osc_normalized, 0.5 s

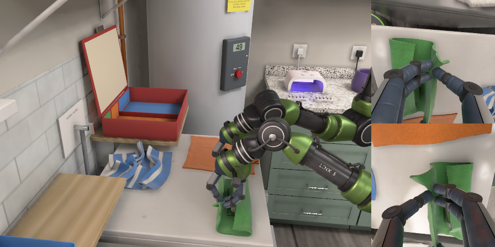R 540 -81 80, 17 0 -99, -99 0 -17, 0, tips 0 -9 143, 12 8 144, -12 8 144. L 546 88 80, 18 0 -98, 98 -1 18, 0, tips 0 7 142, 12 -9 145, -12 -8 145. Base. Camera 561 791 628, 11 -90 -42, -99 -13 1

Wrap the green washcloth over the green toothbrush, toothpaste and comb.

[-0.028, -0.002, 0.032, 0.000, 0.000, 0.000, 1.00, 0.000, 0.000, 0.000, 0.000, 0.000, 0.000, 0.000, 0.000, 0.000, -0.030, -0.005, 0.043, 0.000, 0.000, 0.000, 1.00, 0.000, 0.000, 0.000, 0.000, 0.000, 0.000, 0.000, 0.000, 0.000, 0.000, 0.000, 0.000]
